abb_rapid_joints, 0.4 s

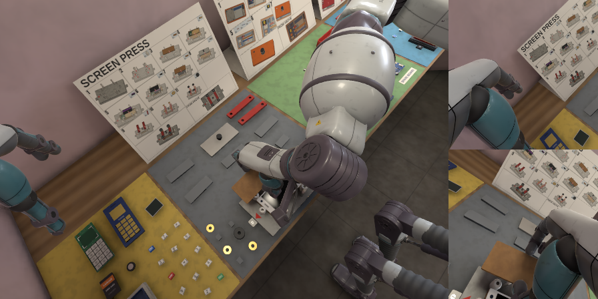R joints 133 -2 -92 114 61 -102 114, 533 275 91, 2 1 -100, 100 -2 2, 30, tips 24 23 137, 24 93 138, 9 55 80. L joints 20 108 31 89 114 -67 -10, 703 582 326, 0 0 -100, -95 30 0, 119, tips 21 14 152, 30 -130 154, 6 -130 154. Torso joints 281. Camera 395 442 648, 41 -26 -88, -68 -72 -10
T_ROB_R: MoveAbsJ [132.9,-2.2,-91.6,113.8,61.1,-102.1,114.4], vmax, fine, tool0;
T_ROB_R: g_MoveTo 30.1;
T_ROB_R: Set_thumb [24.4,23.5,136.9];
T_ROB_R: Set_index [24.0,92.6,138.1];
T_ROB_R: Set_middle [8.5,55.3,79.8];
T_ROB_L: MoveAbsJ [20.2,107.5,30.6,88.8,113.5,-67.3,-10.4], vmax, fine, tool0;
T_ROB_L: g_MoveTo 119.0;
T_ROB_L: Set_thumb [21.4,13.6,151.9];
T_ROB_L: Set_index [29.9,-129.6,153.6];
T_ROB_L: Set_middle [5.8,-130.1,154.5];
Set_torso [281.2];

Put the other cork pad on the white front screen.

T_ROB_R: MoveAbsJ [134.2,-1.6,-96.1,122.3,63.2,-100.9,122.7], vmax, fine, tool0;
T_ROB_R: g_MoveTo 14.6;
T_ROB_R: Set_thumb [24.5,31.5,134.9];
T_ROB_R: Set_index [25.0,84.6,136.1];
T_ROB_R: Set_middle [8.5,54.9,80.3];
T_ROB_L: MoveAbsJ [20.1,107.6,30.6,88.7,113.5,-67.2,-10.5], vmax, fine, tool0;
T_ROB_L: Set_thumb [21.4,13.5,151.9];
